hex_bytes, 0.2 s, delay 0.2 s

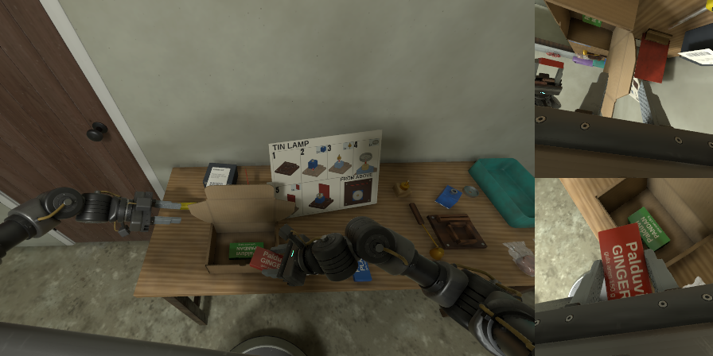R 11 635 237, -61 76 23, 36 0 93, 55. L -280 630 386, 86 46 21, -24 0 97, 42. Base. Head 6 50. Camera 811, 0 77 64, 100 0 0

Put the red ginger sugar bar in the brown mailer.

8E59279C79237FD6BC8968008008008008008009EF800800800800800
